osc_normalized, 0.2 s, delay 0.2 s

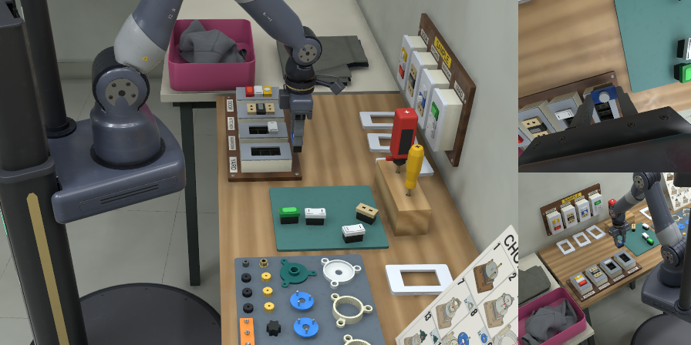R 433 -101 108, -1 0 -100, -40 -92 1, 43. Base. Camera -271 -1237 943, 38 72 -58, 89 -46 2

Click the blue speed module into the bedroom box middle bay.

[-0.036, 0.315, 0.002, -0.013, 0.000, -0.014, 0.41, 0.000, 0.000, 0.000]
